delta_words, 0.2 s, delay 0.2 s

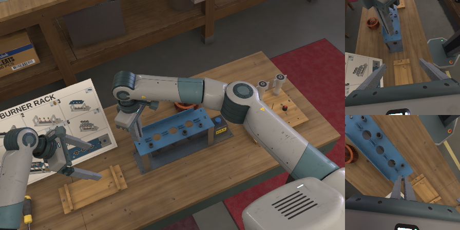R -184 988 690, 0 100 0, -40 0 -91, 10. L -328 966 581, 51 83 23, 41 0 -91, 120. Base. Camera 1162, -5 78 62, 100 6 0

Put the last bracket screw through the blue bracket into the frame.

R left 3 down 8 ccw 3 close 9 L right 1 tipaway 0 B500500500
